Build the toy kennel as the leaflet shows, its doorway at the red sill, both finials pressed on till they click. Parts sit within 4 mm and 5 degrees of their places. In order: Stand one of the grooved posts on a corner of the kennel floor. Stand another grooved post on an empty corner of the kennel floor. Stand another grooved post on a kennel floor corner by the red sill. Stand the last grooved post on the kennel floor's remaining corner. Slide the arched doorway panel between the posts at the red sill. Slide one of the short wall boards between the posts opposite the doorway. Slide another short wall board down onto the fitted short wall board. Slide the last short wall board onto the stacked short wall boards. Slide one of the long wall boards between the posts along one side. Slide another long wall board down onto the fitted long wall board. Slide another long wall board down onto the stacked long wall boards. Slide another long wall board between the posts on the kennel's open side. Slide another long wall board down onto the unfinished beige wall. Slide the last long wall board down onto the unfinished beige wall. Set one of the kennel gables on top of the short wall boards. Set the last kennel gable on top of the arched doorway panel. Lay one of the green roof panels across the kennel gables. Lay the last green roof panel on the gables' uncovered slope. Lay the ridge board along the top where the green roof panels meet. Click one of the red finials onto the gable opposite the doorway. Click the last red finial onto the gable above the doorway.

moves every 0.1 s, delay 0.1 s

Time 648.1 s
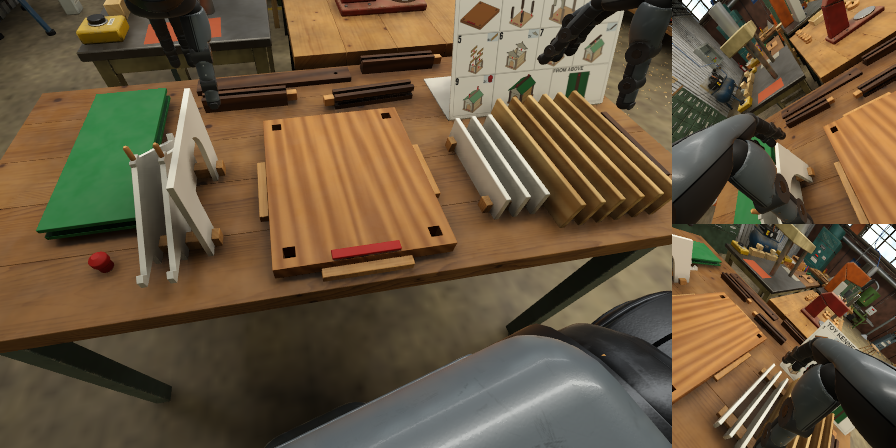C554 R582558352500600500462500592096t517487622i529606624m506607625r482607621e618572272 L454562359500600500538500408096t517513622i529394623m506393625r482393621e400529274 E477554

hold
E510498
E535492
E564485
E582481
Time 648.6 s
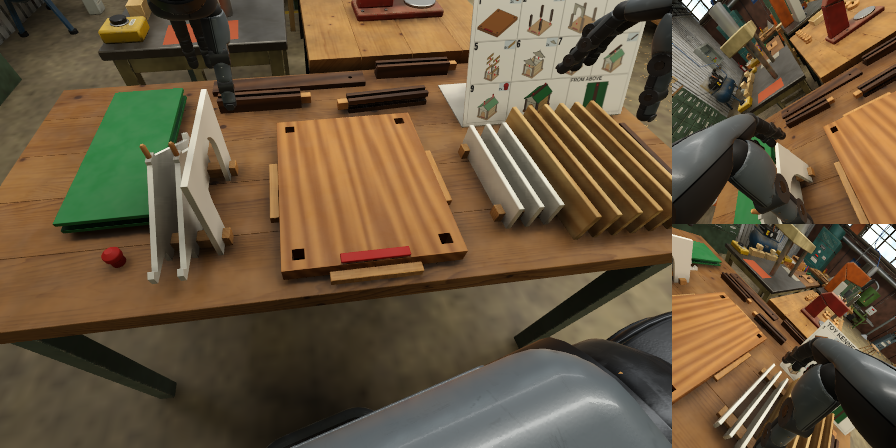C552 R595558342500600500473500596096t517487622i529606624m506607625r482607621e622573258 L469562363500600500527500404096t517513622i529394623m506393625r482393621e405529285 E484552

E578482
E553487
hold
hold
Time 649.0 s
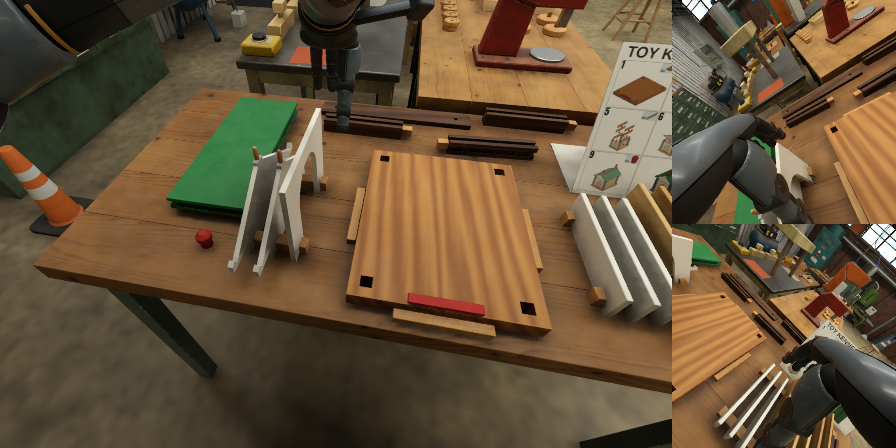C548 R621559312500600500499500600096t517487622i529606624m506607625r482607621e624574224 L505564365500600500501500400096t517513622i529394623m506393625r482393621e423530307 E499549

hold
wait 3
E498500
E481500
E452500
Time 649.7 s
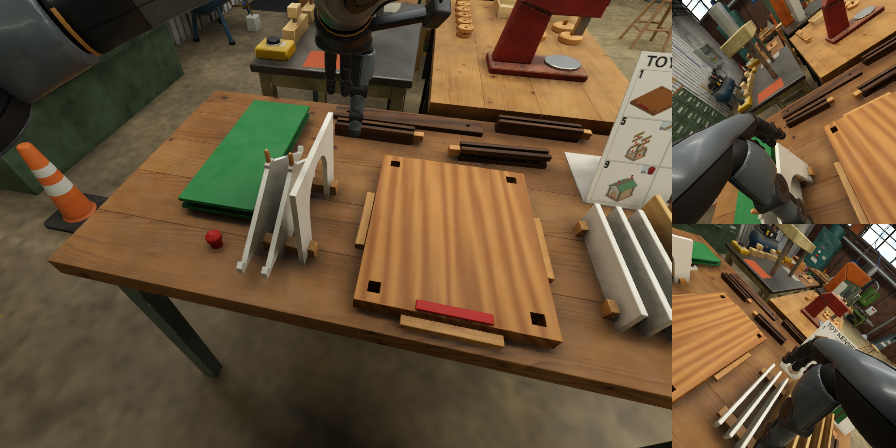C548 R621560311500600500500500600096t517487622i529606624m506607625r482607621e624574223 L506564365500600500500500400096t517513622i529394623m506393625r482393621e423531308 E500549

E419500
E393500
E383500
E391500
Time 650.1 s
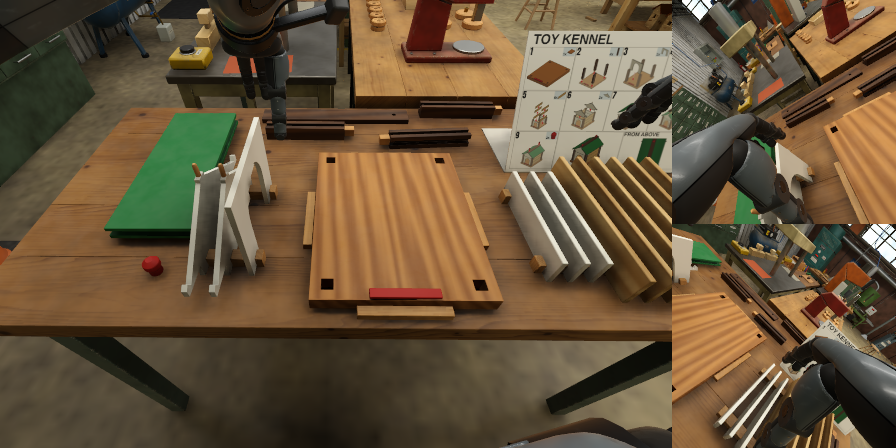C548 R587560347500600500466500594096t517487622i529606624m506607625r482607621e620574265 L461564360500600500534500406096t517513622i529394623m506393625r482393621e402531278 E480549

E417500
hold
hold
hold
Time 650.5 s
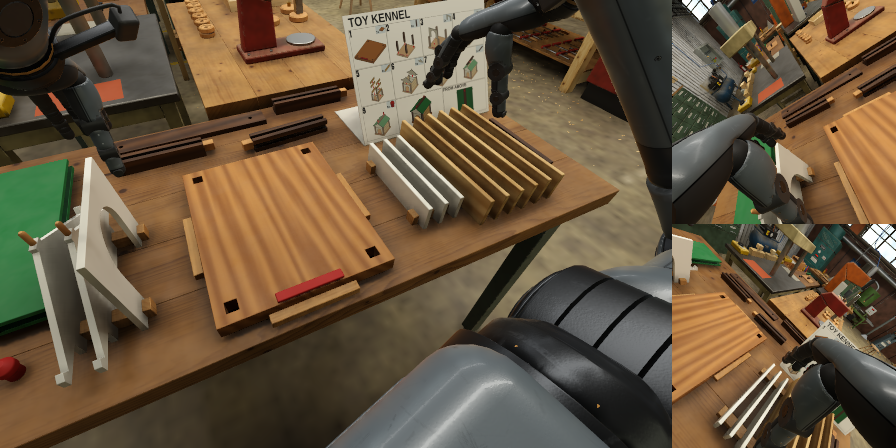C548 R544560369500600500437500578096t517487622i529606624m506607625r482607621e601574303 L420564339500600500563500423096t517513622i529394623m506393625r482393621e392531242 E461549

hold
hold
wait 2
E505500
E526500
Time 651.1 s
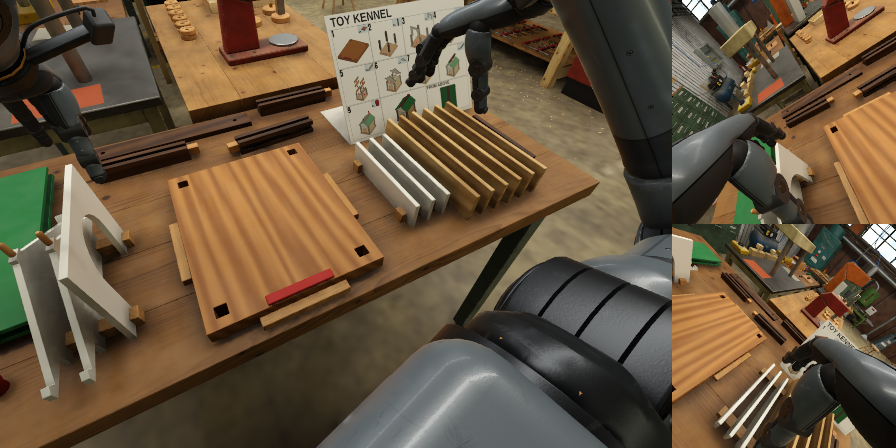C548 R542560370500600500436500577096t517487622i529606624m506607625r482607621e601574304 L419564338500600500564500423096t517513622i529394623m506393625r482393621e392531241 E460549

E558500
E590500
E612500
E617500
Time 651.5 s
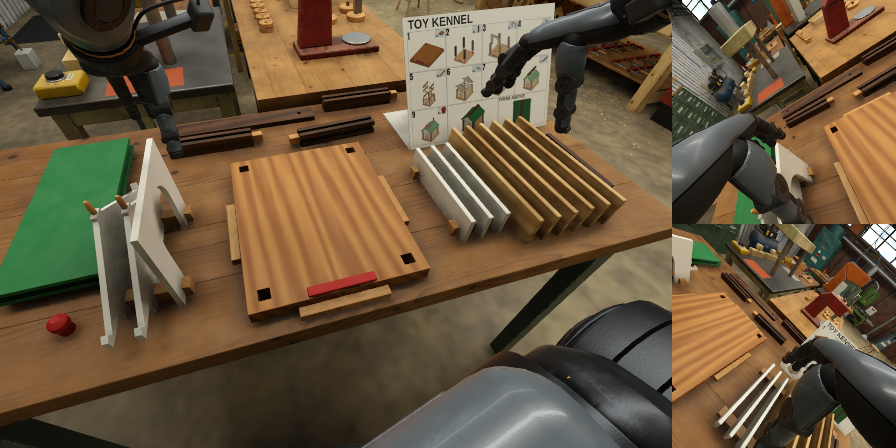C548 R583560350500600500463500593096t517487622i529606624m506607625r482607621e618574269 L456564358500600500537500407096t517513622i529394623m506393625r482393621e400531274 E478549

E603500
E572500
hold
hold
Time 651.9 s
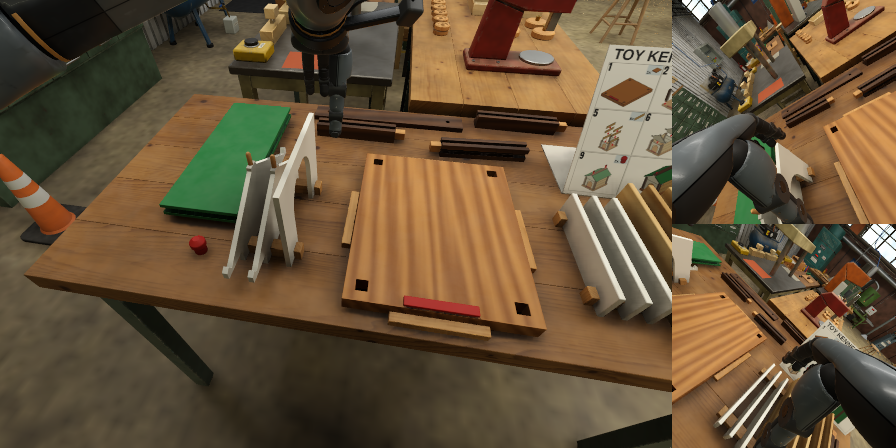C548 R620560312500600500498500600096t517487622i529606624m506607625r482607621e624574225 L504564365500600500502500400096t517513622i529394623m506393625r482393621e422531307 E499549

hold
hold
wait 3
R500498500 L500498500
R500494500e500494500 L500494500e500494500
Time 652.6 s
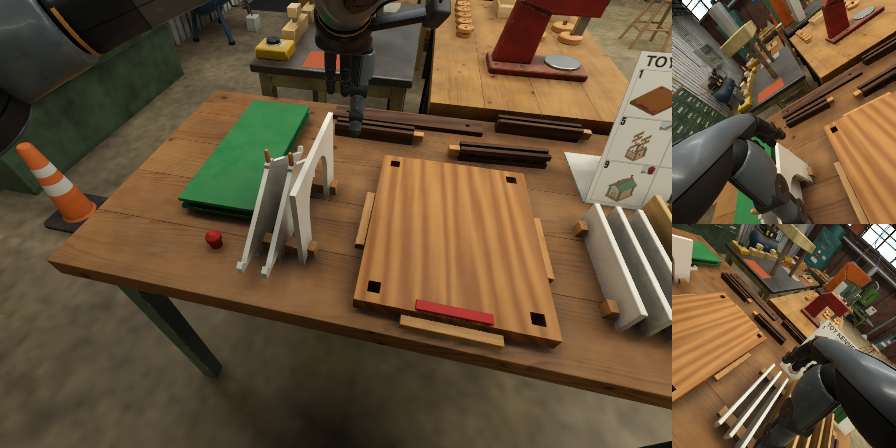C548 R621560310500600500500500600096t517487622i529606624m506607625r482607621e624574223 L507564365500600500500500400096t517513622i529394623m506393625r482393621e424530308 E500549

R500488500e500488500 L500488500e500488500
R500483499e500483499 L500483499e500483500
R499478499e500480501 L500479499e500480500
R499474500e501476502 L500474500e500477500
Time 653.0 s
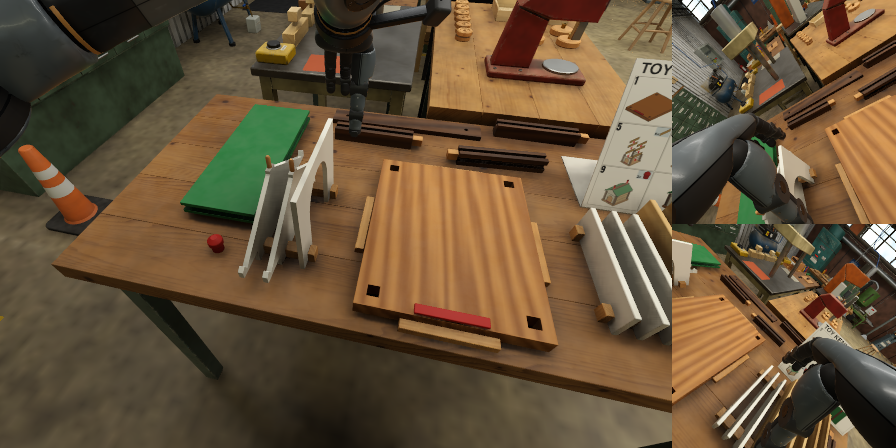C548 R622559310500600500500500600096t517487622i529606624m506607625r482607621e624572223 L507563365500600500500500400096t517513622i529394623m506393625r482393621e424529308 E500549

R500475500e501476501 L499474500e500476500
R500476500e501477501 L500476500e500477500
R500478500e500478500 L500478500e500478500
R500479500e500479500 L500479500e500478500
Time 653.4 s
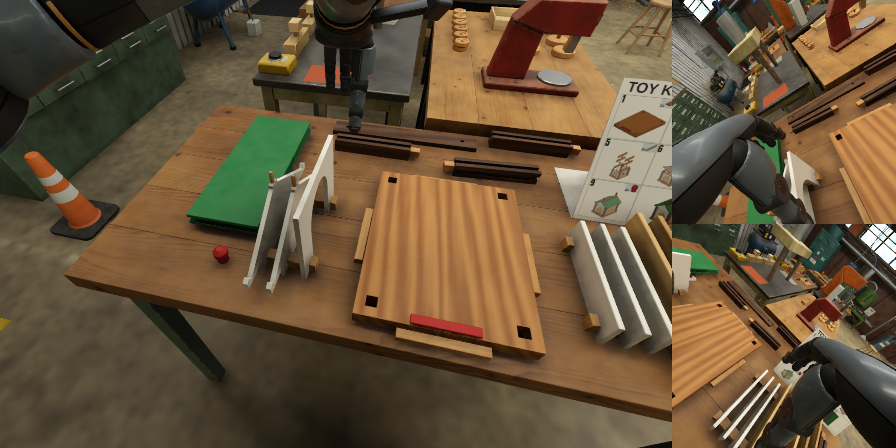C548 R621558310500600500500500600096t517487622i529606624m506607625r482607621e624572223 L507562365500600500500500400096t517513622i529394623m506393625r482393621e424529308 E500549

R500479500e500479500 L500479500e500479500
R499480500e500480499 L500480500e500480500
R499480500e500480500 L500480500e500480500
R500481499e500481500 L499481500e499481500
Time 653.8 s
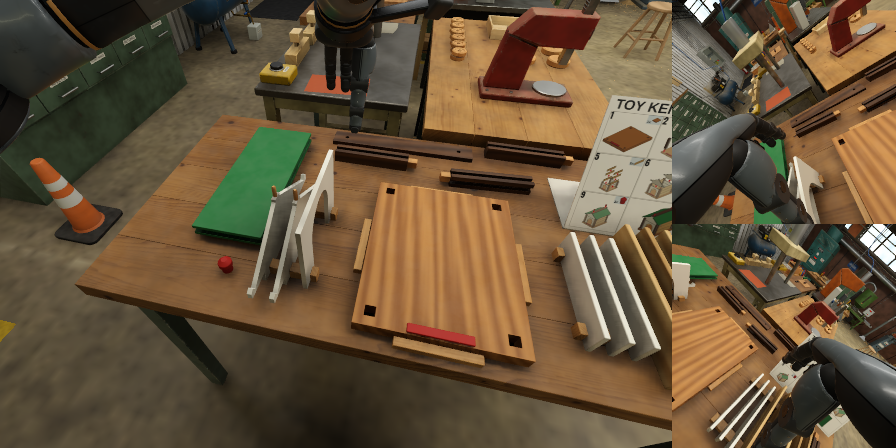C548 R621558310500600500500500600096t517487622i529606624m506607625r482607621e624572223 L507562365500600500500500400096t517513622i529394623m506393625r482393621e424529308 E500549

R500480500e500481500 L499480500e500481500
R500480500e500480500 L500480500e500480500
R500480500e500480500 L500480500e500480500
R500482500e499481499 L500481499e500481500
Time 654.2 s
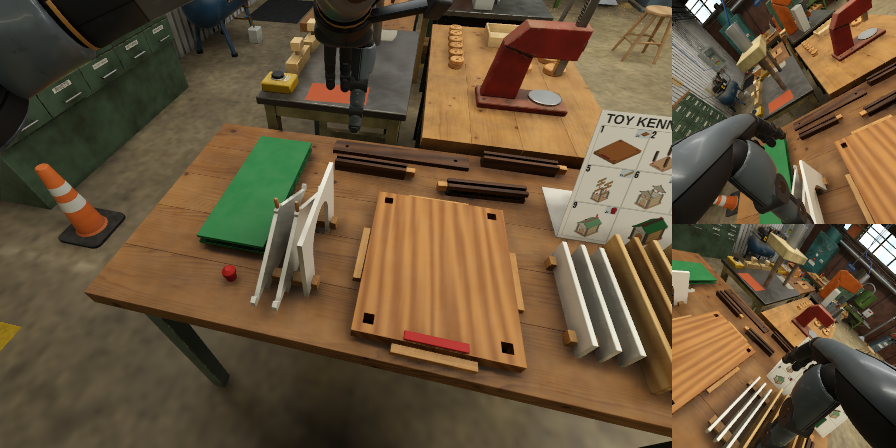C548 R621558310500600500500500600096t517487622i529606624m506607625r482607621e624572223 L507562365500600500500500400096t517513622i529394623m506393625r482393621e424529308 E500549

R500481500e500480499 L500480499e500480500
R500480500e500480500 L500480500e500480500
R500480499e500481500 L500481500e500480500
R499482499e499482499 L500483500e499481500
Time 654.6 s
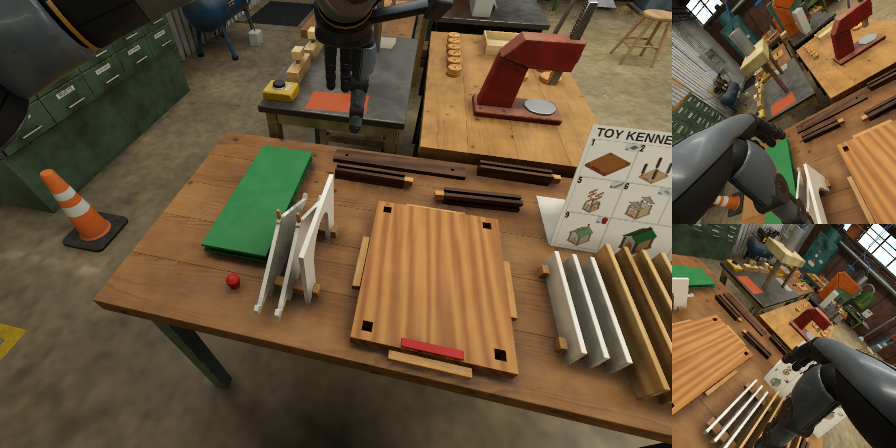C548 R622558310500600500500500600096t517487622i529606624m506607625r482607621e624572223 L507562365500600500500500400096t517513622i529394623m506393625r482393621e424529308 E500549

R499487500e498485497 L500487500e499484500
R500494500
L500499500
hold
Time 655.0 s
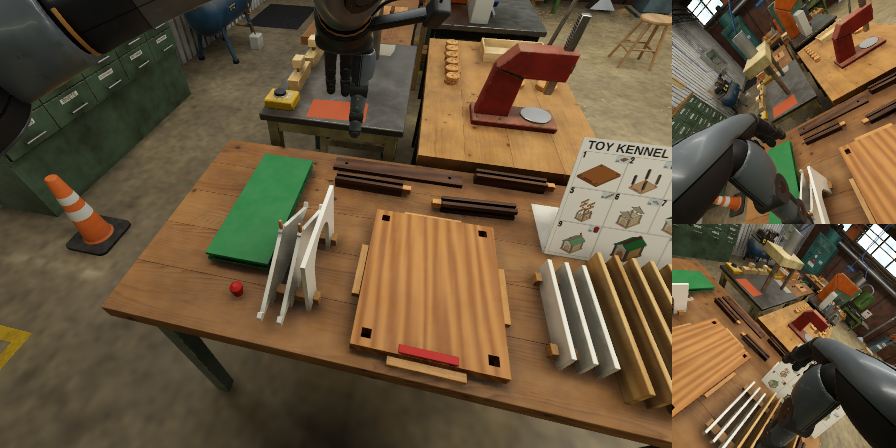C548 R621560310500600500500500600096t517487622i529606623m506607625r482607621e624574223 L507564365500600500500500400096t517513622i529394623m506393625r482393621e424531308 E500549

hold
hold
hold
B500500497
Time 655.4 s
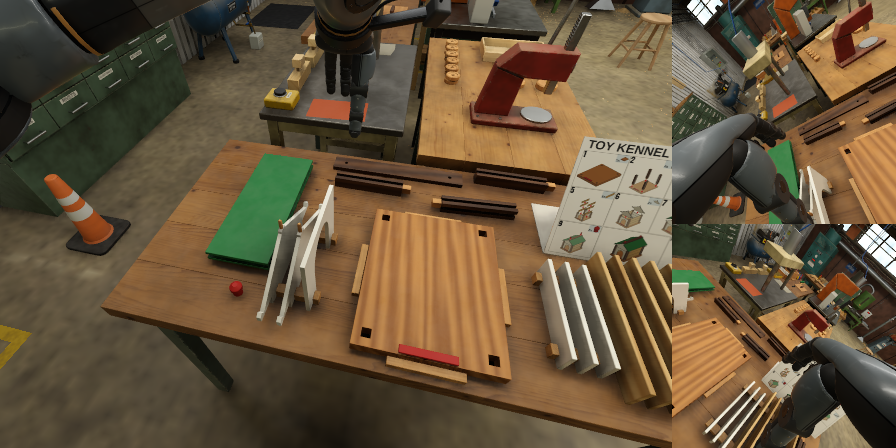C548 R621560310500600500500500600096t517487622i529606624m506607625r482607621e624574222 L507564365500600500500500400096t517513622i529394623m506393625r482393621e424531308 E500549

B500500491
B500500481
B500500471
R502500499 B500500461
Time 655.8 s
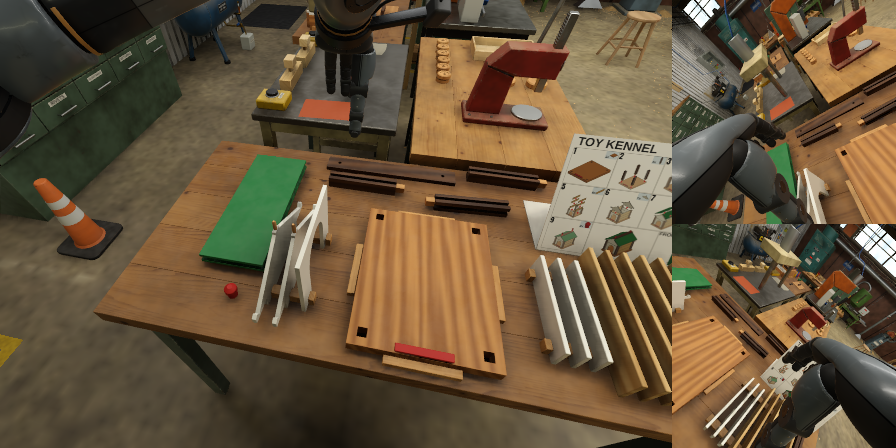C548 R622559310500600500500500600096t517487622i529606623m506607625r482607621e624574222 L507564365500600500500500400096t517513622i529394623m506393625r482393621e424530308 E500549

L502499499 B500500453
B500500446
B500500440
R500499499 L501500499 B500500434
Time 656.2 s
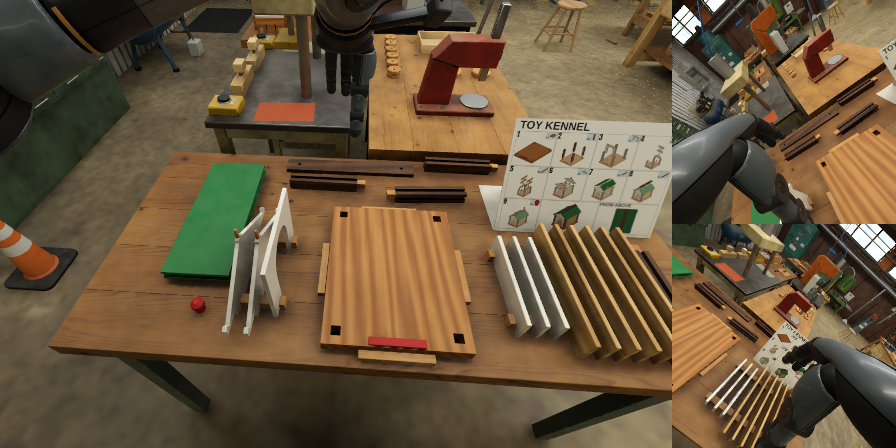C548 R622559310500600500500500600096t517487622i529606623m506607625r482607621e624574222 L507564365500600500500500400096t517513622i529394623m506393625r482393621e424530308 E500549

B500500428
B500500424
R501500498 B500500420
B500500418
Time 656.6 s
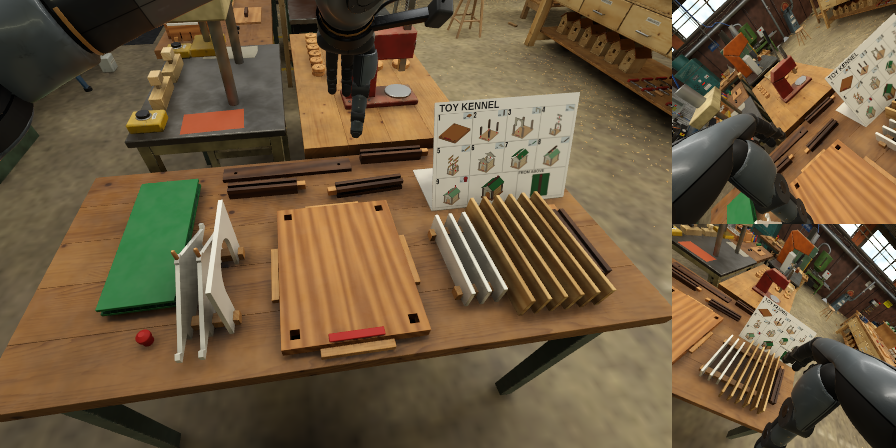C548 R622559310500600500500500600096t517487622i529606623m506607625r482607621e624574222 L507564365500600500500500400096t517513622i529394623m506393625r482393621e424530308 E500549

B500500417
B500500417
B500500419
B500500420
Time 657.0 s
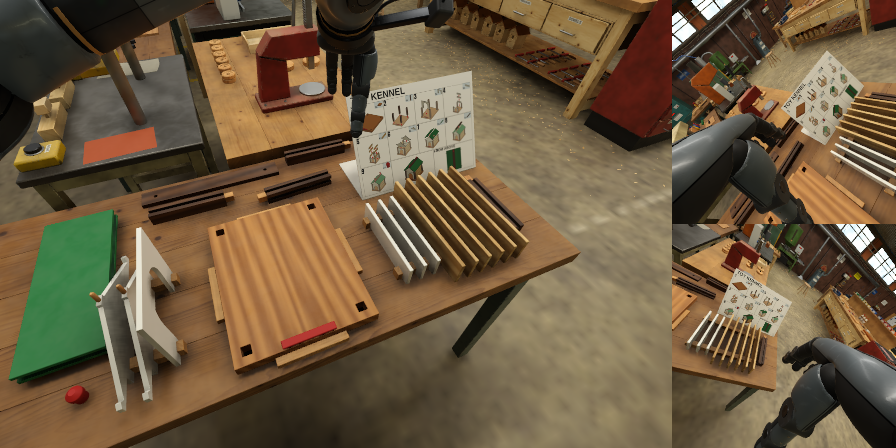C548 R622559310500600500500500600096t517487622i529606623m506607625r482607621e624574222 L507564365500600500500500400096t517513622i529394623m506393625r482393621e424530308 E500549

B500500424
B500500428
B500500434
B500500440
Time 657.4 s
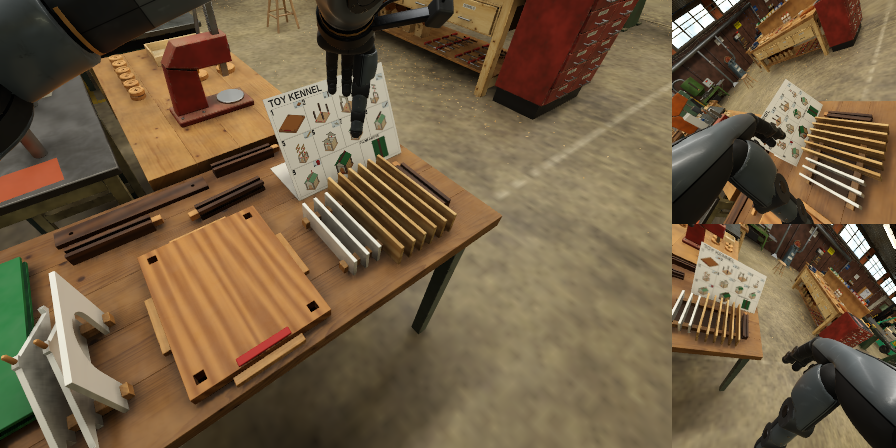C548 R622559310500600500500500600096t517487622i529606623m506607625r482607621e624574222 L507564365500600500500500400096t517513622i529394623m506393625r482393621e424530308 E500549

B500500447
R499499501 B500500455
L498500500 B500500464
R498500501 B500500473
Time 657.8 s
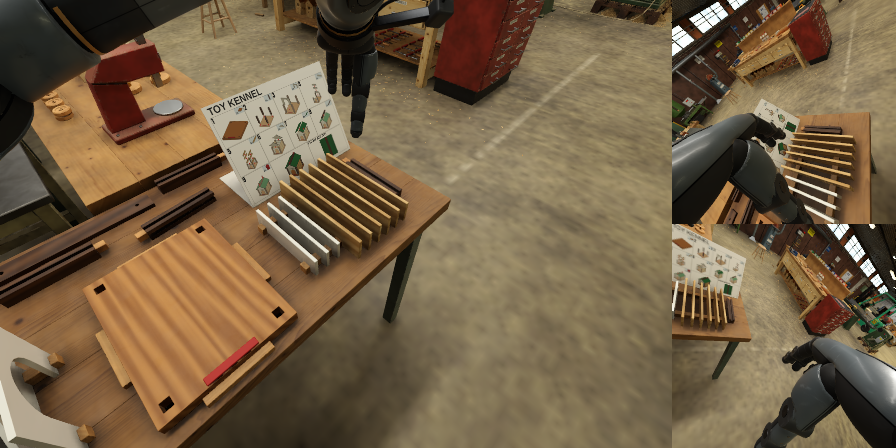C548 R622559310500600500500500600096t517487622i529606623m506607625r482607621e624574223 L507564365500600500500500400096t517513622i529394623m506393625r482393621e424530308 E500549

B500500482
B500500490
R499499501 L498500501 B503500497
B510500500
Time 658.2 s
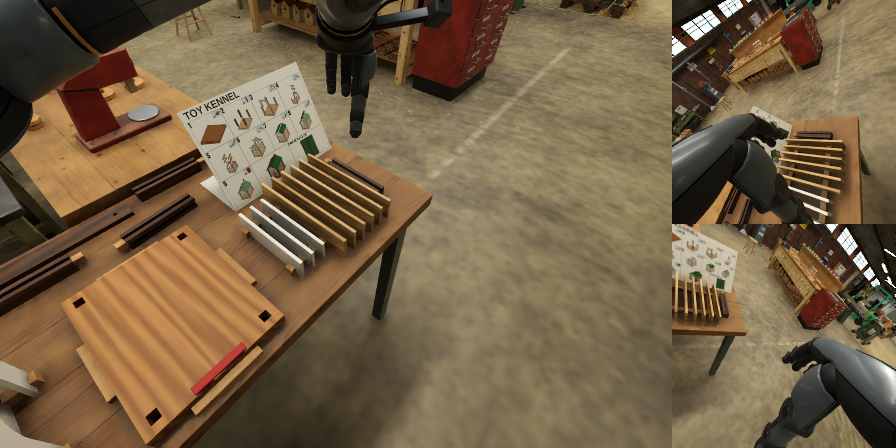C548 R621559310500600500500500600096t517487622i529606623m506607625r482607621e624574223 L507564365500600500500500400096t517513622i529394623m506393625r482393621e424531309 E500549

R499500502 L499500501 B521500501
B532500501
B541500501
B549500500
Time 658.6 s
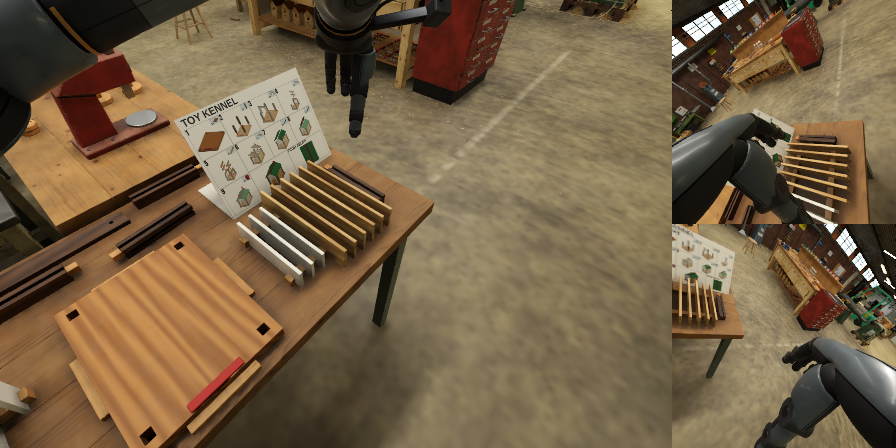C548 R621559310500600500500500600096t517487622i529606623m506607625r482607621e624574223 L507563365500600501500501400096t517513622i529394623m506393625r482393621e423530309 E500549

B556500500
B561500500
B565500500
B566500499
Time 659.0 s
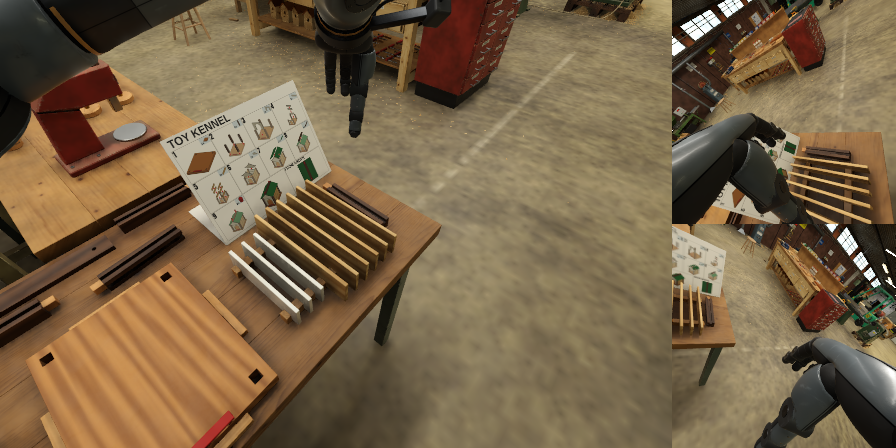C548 R621559310500600500500500600096t517487622i529606623m506607625r482607621e624574223 L507563365500600500500500400096t517513622i529394623m506393625r482393621e424530309 E500549

B566500499
B564500499
B561500500
B556500500
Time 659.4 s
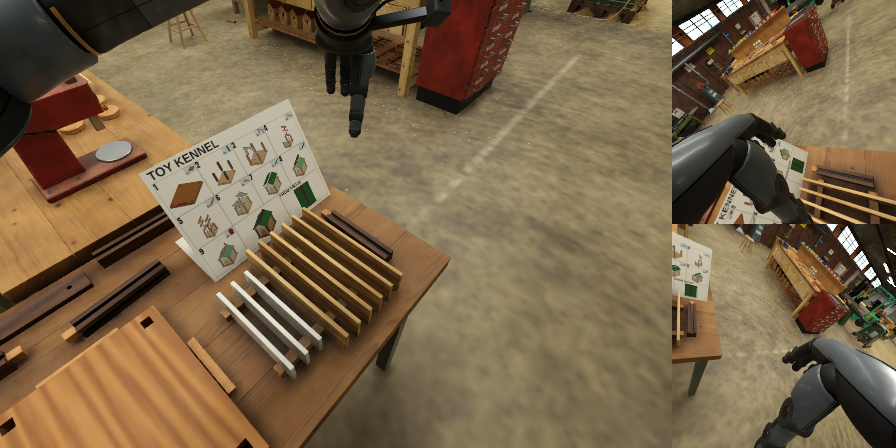C548 R621559310500600500500500600096t517487622i529606623m506607625r482607621e624574222 L507564365500600500500500400096t517513622i529394623m506393625r482393621e423530307 E500549

B549500500
B541500500
B532500500
B522500500
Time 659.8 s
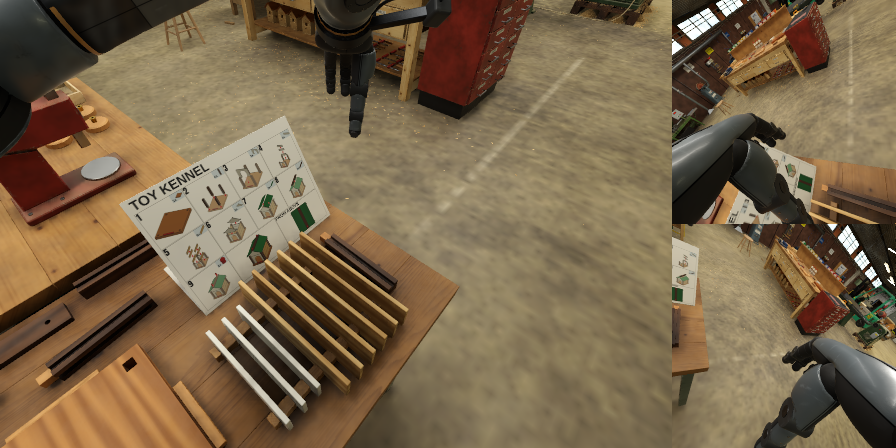C548 R621560310500600499500501600096t517487622i529606623m506607625r482607621e624574221 L507564365500600500500500400096t517513622i529394623m506393625r482393621e424530307 E500549

B511500500
B502500503
B499500511
B499500523
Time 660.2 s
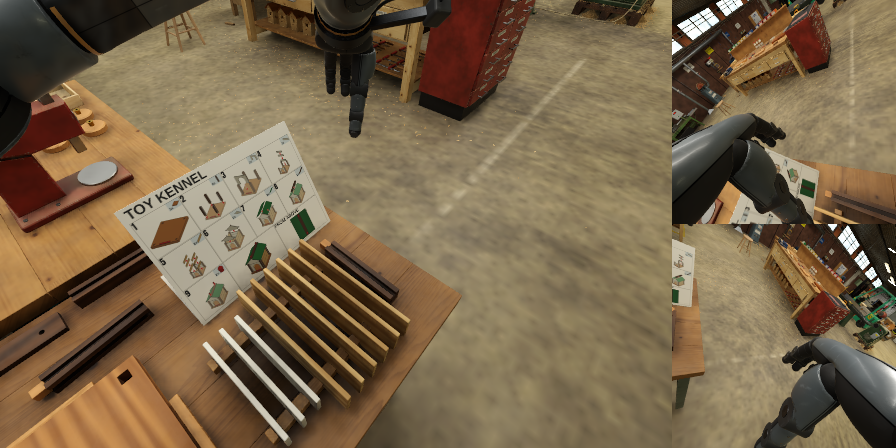C548 R621559310500600500500500600096t517487622i529606623m506607625r482607621e624574223 L507564365500600500500500400096t517513622i529394623m506393625r482393621e423530308 E500549

L498500501 B500500536
R498500504 B500500546
R497500504 B501500555
L497500500 B500500562
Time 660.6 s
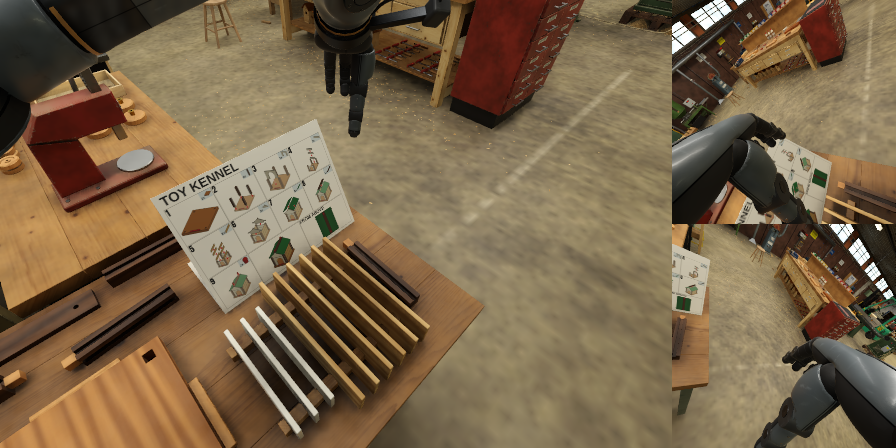C548 R621559310500600500500500600096t517487622i529606623m506607625r482607621e624574222 L506564365500600500500500400096t517513622i529394623m506393625r482393621e423530308 E500549

R499499499 B500500569
R499499498 B500500574
B500500578
R499500501 B500500580
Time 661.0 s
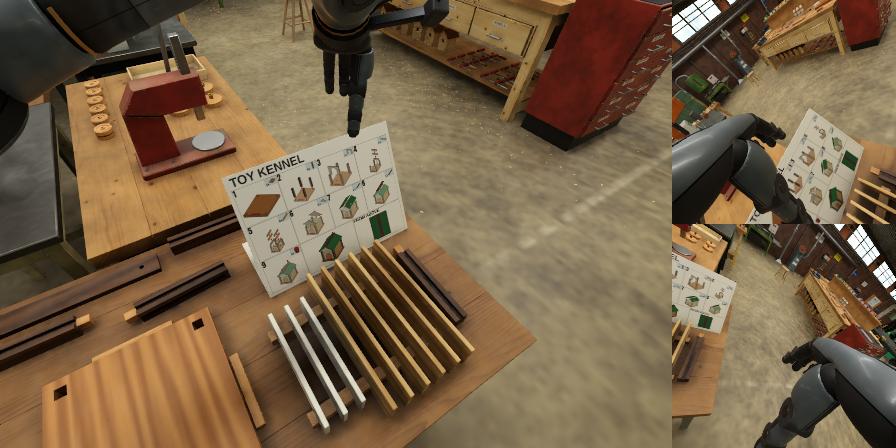C548 R621559311500600500500500600096t517487622i529606623m506607625r482607621e624574223 L506563365500600500500500400096t517513622i529394623m506393625r482393621e423531308 E500549

B500500580
L499500500 B500500579
B500500575
B500500570
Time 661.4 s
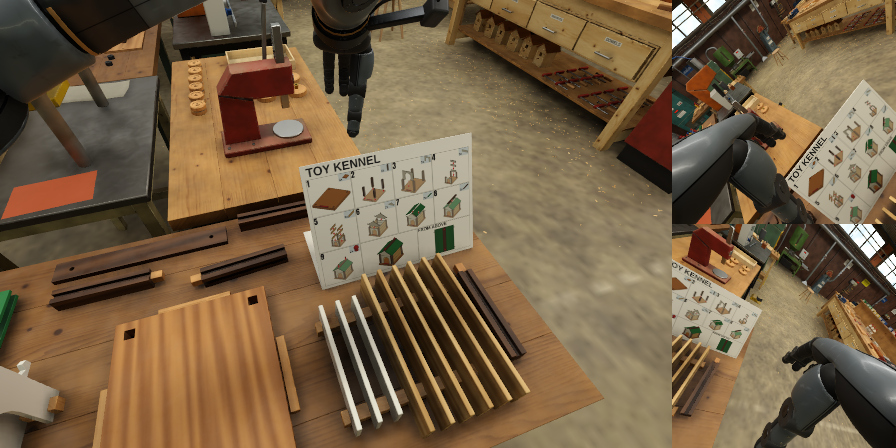C548 R621559311500600500500500600096t517487622i529606623m506607625r482607621e624574223 L506564365500600500500500400096t517513622i529394623m506393625r482393621e423530308 E500549

B500500563
B500500555
B500500546
R501500499 L502500500 B500500536
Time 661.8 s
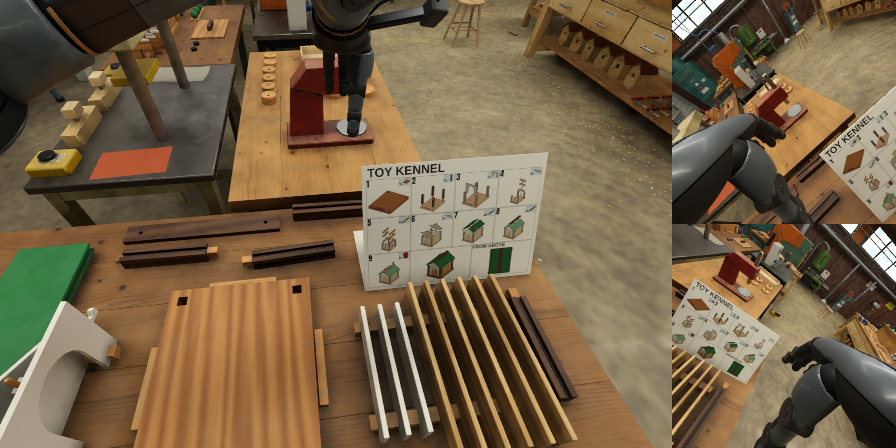C548 R621559311500600500500500600096t517487622i529606623m506607625r482607621e624574223 L506564365500600500500500400096t517513622i529394623m506393625r482393621e423531308 E500549

B500500525
R502500498 B500500514
L502499499
hold
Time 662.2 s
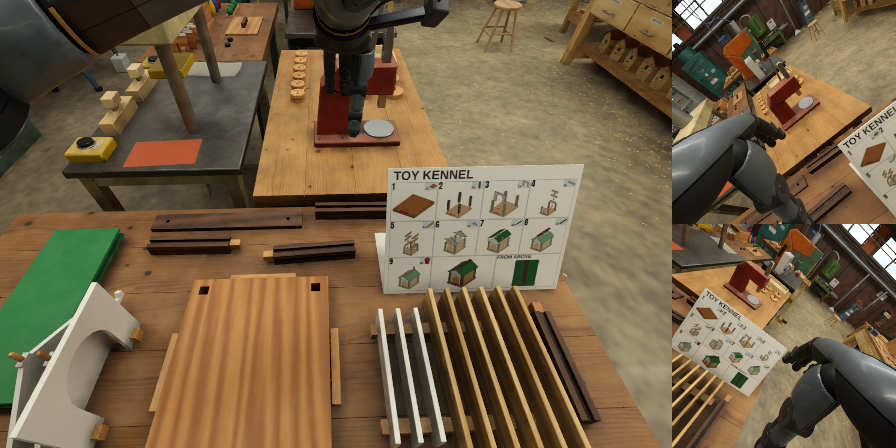C548 R621559310500600500500500600096t517487622i529606623m506607625r482607621e624574223 L506564365500600500500500400096t517513622i529394623m506393625r482393621e424530308 E500549

hold
hold
hold
hold
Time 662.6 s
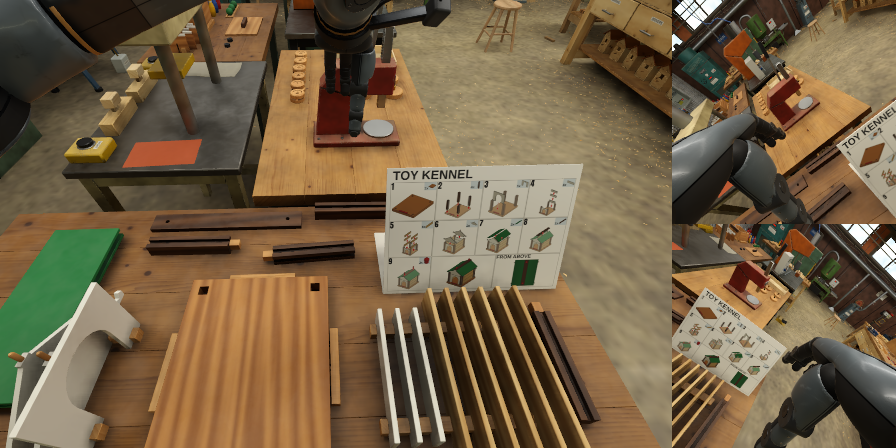C548 R621559310500600500500500600096t517487622i529606623m506607625r482607621e624574223 L506563365500600500500500400096t517513622i529394623m506393625r482393621e423530308 E500549

R492506507500496500500
R484513516500492500500
R477518524500489500500
R472521529500487500500
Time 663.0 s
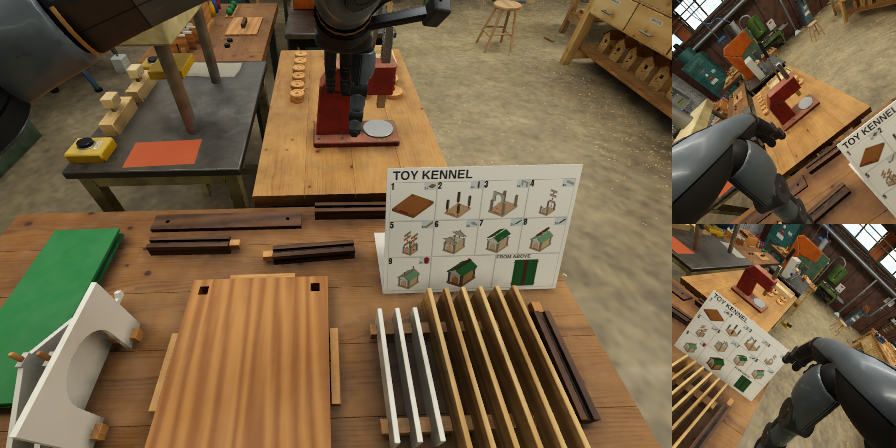C548 R615564316500600500490500600096t517487622i529606623m506607625r482607621e624573225 L506563365500600500500500400096t517513622i529394623m506393625r482393621e423530308 E500549

R469523531500486500500
R468524531500486501500
R469524530501486501500
R472522528501486500500
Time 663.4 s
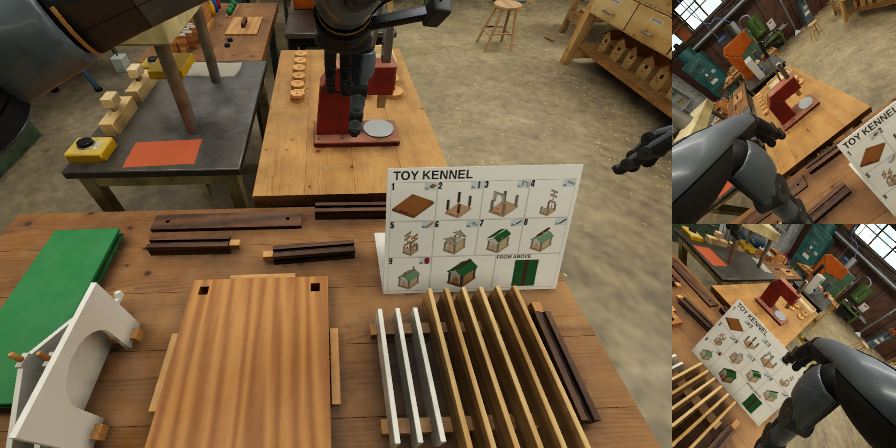C548 R602574330500600499470501595096t517487622i529606623m506607625r482607621e626569231 L507563365500600500500500400096t517513622i529394623m506393625r482393621e424530308 E500549

R477518523501489500500
R483513517501492501500
R490507509
R497502503
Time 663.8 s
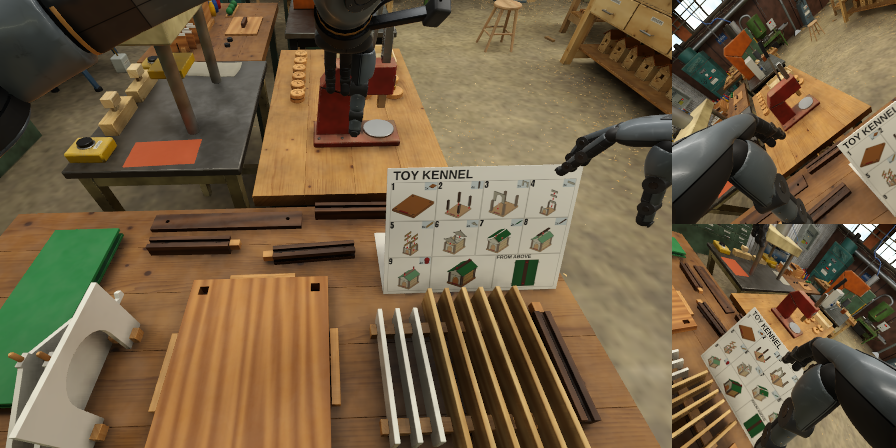C548 R595580337500600499458500591096t517487622i529606623m506607625r482607621e627566236 L507564365500600500500500400096t517513622i529394623m506393625r482393621e424530308 E500549

R500500500500500500500
hold
hold
hold
L501501499499500499500
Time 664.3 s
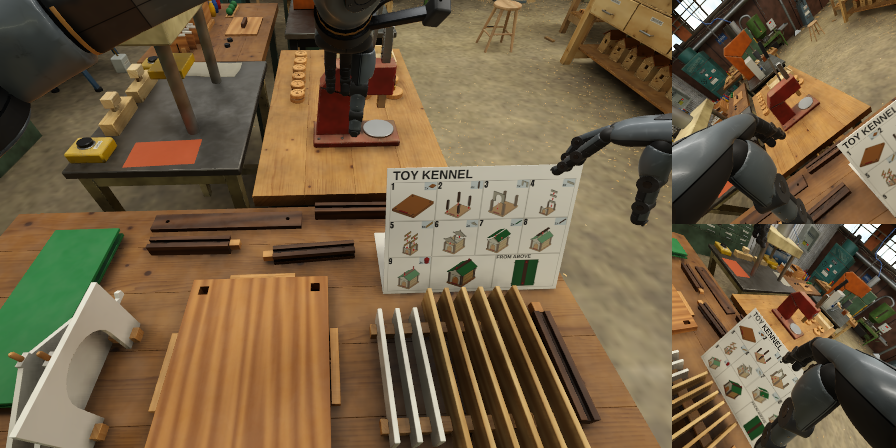C548 R595580337500600499458500591096t517487622i529606623m506607625r482607621e627566236 L506563365500600500500500400096t517513622i529394623m506393625r482393621e423530308 E500549

L503502497498499496500
L507503495497498492500e495503499
L510504492494497487500e494504499
L514504489491496482500e493506499
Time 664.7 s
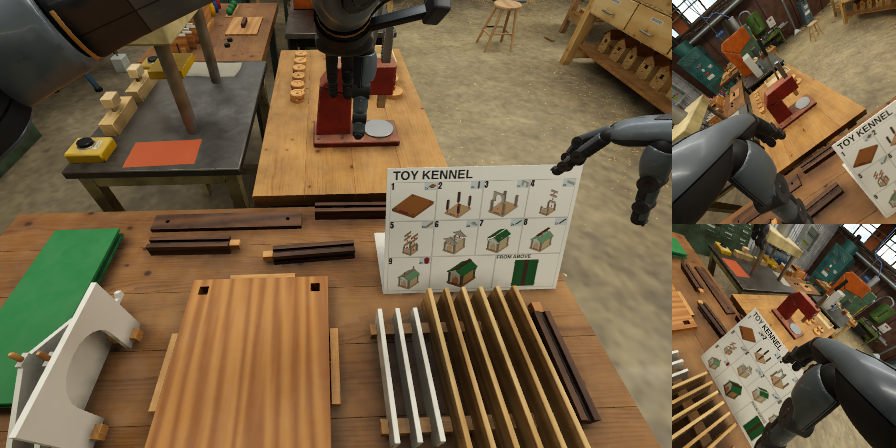C548 R595580337500600499458500591096t517487622i529606623m506607625r482607621e627566236 L509565363509600496502496400096t517513622i529394623m506393625r482393621e422532308 E500549

L516503487489494478500e490508498
L519500485486492475500e489510498
L521496484482489471500e487511497
L521490484478486467500e485512496
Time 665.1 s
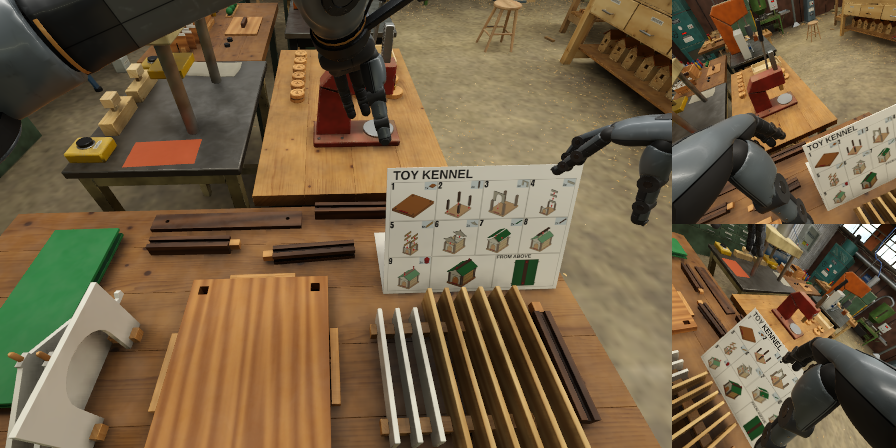C548 R595580337500600500458500591096t517487622i529606623m506607625r482607621e627566236 L518565357542589481507476403096t517513622i529394623m506393625r482393621e418536307 E500549

L520484485474483464500e484514495
L516476489470481462500e483515494
L511470494465478461500e483515493
L504464503460475460500e480518491
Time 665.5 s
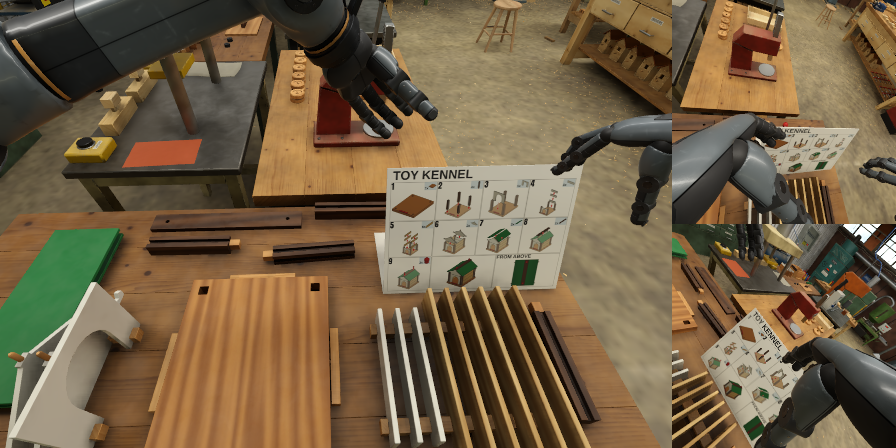C548 R595580337500600499458500591096t517487622i529606623m506607625r482607621e627566236 L528555351586543471507436424096t517513622i529394623m506393625r482393621e410541304 E500549

L495461512456474459500e481517490
L485461523452472458500e480517488
L473465533447471458500e479518487
L461473543444471457500e480518486
